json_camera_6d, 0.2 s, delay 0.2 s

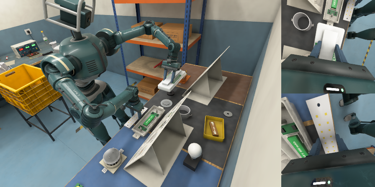R -29 150 1033, 10 79 61, -80 -30 52, 47. L 186 -92 1039, -11 93 36, -80 -29 52, 43. Base. Camera 754, -10 -79 -61
{"right": {"position": [-0.029, 0.150, 1.033], "rotation": [-0.588, 0.542, -0.600, -0.802, -0.296, 0.519], "gripper": 0.047}, "left": {"position": [0.186, -0.092, 1.039], "rotation": [-0.586, 0.228, -0.777, -0.802, -0.294, 0.519], "gripper": 0.043}, "base": [0.000, 0.000, 0.000]}

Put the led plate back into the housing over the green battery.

{"right": {"position": [-0.030, 0.137, 1.023], "rotation": [-0.588, 0.543, -0.599, -0.802, -0.296, 0.519], "gripper": 0.037}, "left": {"position": [0.186, -0.093, 1.039], "rotation": [-0.587, 0.229, -0.777, -0.802, -0.294, 0.519], "gripper": 0.033}, "base": [0.000, 0.000, 0.000]}
